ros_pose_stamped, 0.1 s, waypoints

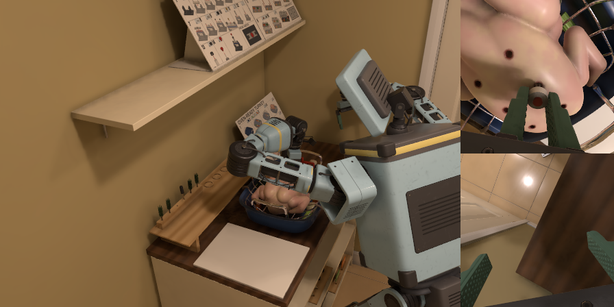R 593 -204 226, -27 -10 -96, 21 96 -16, 110. L 380 257 200, 1 11 -99, -96 29 3, 21. Base. Camera -855 936 1097, 82 -29 -49, -36 -93 -7
right_pose: {position: {x: 0.5926, y: -0.2037, z: 0.2257}, orientation: {x: -0.117, y: -0.982, z: 0.064, w: 0.131}}
right_gripper: {position: 0.1099}
left_pose: {position: {x: 0.3797, y: 0.2575, z: 0.1998}, orientation: {x: -0.593, y: 0.803, z: 0.043, w: 0.035}}
left_gripper: {position: 0.0208}
base: {forward: 0.0000, left: 0.0000, turn_left: 0.000}

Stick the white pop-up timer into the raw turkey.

right_pose: {position: {x: 0.5926, y: -0.2037, z: 0.2256}, orientation: {x: -0.112, y: -0.983, z: 0.059, w: 0.131}}
left_pose: {position: {x: 0.3791, y: 0.2568, z: 0.1917}, orientation: {x: -0.593, y: 0.803, z: 0.042, w: 0.040}}
left_gripper: {position: 0.0186}
base: {forward: -0.0001, left: 0.0001, turn_left: 0.000}
